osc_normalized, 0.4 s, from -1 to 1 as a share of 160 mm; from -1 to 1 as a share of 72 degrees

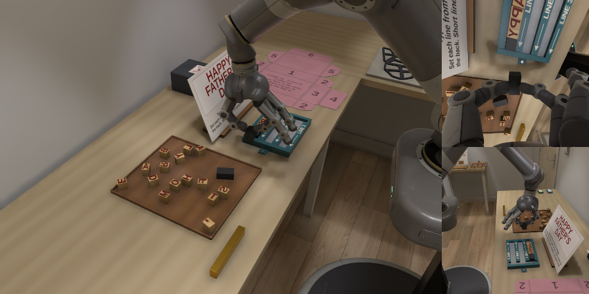R 515 -90 89, -15 0 -99, -99 -2 15, 16, tips 0 -22 158, 30 106 170, 0 18 160, -30 106 170. Camera 294 713 697, 28 -73 -63, -93 -36 0

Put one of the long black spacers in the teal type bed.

[-0.422, -0.387, -0.122, 0.008, 0.058, -0.104, 0.98, 0.000, 0.000, 0.000, 0.000, 0.000, 0.000, 0.000, 0.000, 0.000, 0.000, 0.000, 0.000]
